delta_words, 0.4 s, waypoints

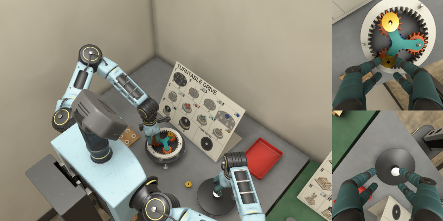R 195 1159 506, 0 100 0, -100 0 -2, 46, tips 19 -31 131, 19 31 131, -19 31 131, -19 -31 131. L -111 1201 776, 0 100 0, 30 0 -95, 25, tips 19 21 131, 19 -21 131, -19 -21 131, -19 21 131. Base. Camera 1310, -3 79 61, 100 4 0

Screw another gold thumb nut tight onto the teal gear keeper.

R right 0 close 1i500500500m500500500r500500500 L left 1 away 3 cw 8 close 18t500490497i500514495m500514496r500486495 B500500500
